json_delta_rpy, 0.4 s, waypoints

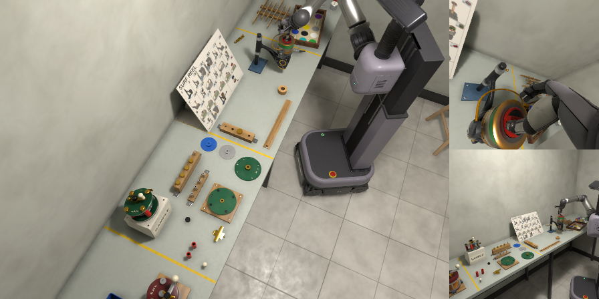R 429 -251 261, 0 0 -100, 26 -96 0, 49, tips 11 7 104, 20 69 105, 5 69 105, -8 34 56. Base. Camera 820 1085 1515, -4 -50 -87, -100 8 0

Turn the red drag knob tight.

{"arm": {"position": {"x": 7.1, "y": -11.2, "z": -0.5}, "rotation": {"roll": -0.3, "pitch": 0.3, "yaw": 0.8}, "grip": 0.43, "thumb": {"thumb_x": 2.3, "thumb_y": 5.1, "thumb_z": 0.0}, "index": {"index_x": 0.1, "index_y": 1.3, "index_z": -0.3}, "middle": {"middle_x": -0.2, "middle_y": 0.3, "middle_z": 0.3}, "ring": {"ring_x": 0.0, "ring_y": 0.0, "ring_z": 0.1}}}
